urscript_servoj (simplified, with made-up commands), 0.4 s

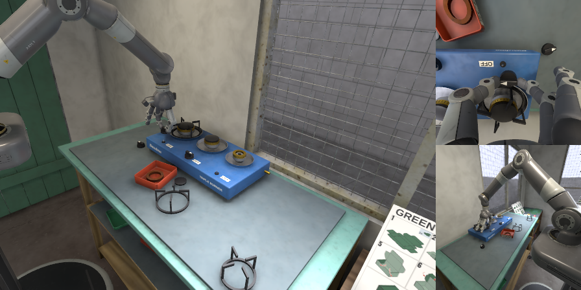R joints 10 43 18 90 -31 58 -99, 667 37 1011, 1 2 -100, -12 99 2, 31, tips 0 -28 175, 30 99 175, 0 27 177, -30 105 172. Torso joints 867. Base. Camera 193 -949 1515, 55 68 -48, 79 -61 5
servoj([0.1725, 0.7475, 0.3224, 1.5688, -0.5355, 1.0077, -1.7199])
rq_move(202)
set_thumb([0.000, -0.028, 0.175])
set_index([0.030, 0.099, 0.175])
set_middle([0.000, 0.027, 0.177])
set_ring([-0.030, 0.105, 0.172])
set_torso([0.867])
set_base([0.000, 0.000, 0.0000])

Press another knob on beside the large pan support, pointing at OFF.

servoj([0.1975, 0.7511, 0.3249, 1.5736, -0.5439, 1.0083, -1.7714])
rq_move(227)
set_thumb([0.000, -0.006, 0.167])
set_middle([0.000, -0.008, 0.163])
set_ring([-0.030, 0.109, 0.170])
set_base([0.000, 0.000, 0.0001])
